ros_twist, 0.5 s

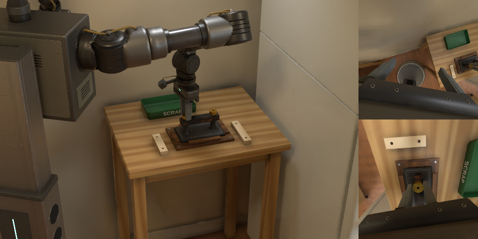R 387 -406 900, 0 0 -100, 78 63 0, 26. L 336 19 1171, 34 0 -94, 1 -100 0, 110. Base. Camera -1361 -798 1930, 84 20 -51, 23 -97 -1

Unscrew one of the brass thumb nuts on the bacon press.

right_twist: {linear: {x: 0.000, y: 0.000, z: -0.002}, angular: {x: 0.00, y: 0.00, z: -1.46}}
right_gripper: {position: 0.037}
left_twist: {linear: {x: 0.000, y: 0.000, z: 0.000}, angular: {x: 0.00, y: 0.00, z: 0.00}}
left_gripper: {position: 0.110}
cmd_vel: {linear: {x: 0.000, y: 0.000}, angular: {z: 0.000}}
